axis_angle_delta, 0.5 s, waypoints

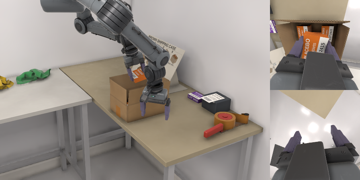R 396 -306 223, 4 13 -99, 95 -32 0, 94. L 327 101 234, 26 -1 -97, -91 -33 -24, 65. Base. Camera 305 -1720 972, 0 91 -41, 100 0 1

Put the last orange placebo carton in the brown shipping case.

right position: 0.0 0.0 0.0
left position: -0.8 -0.3 -9.5; rotation: -0.36 0.70 0.62 16.2; gripper: 6.4
base: 0.0 0.0 0.0
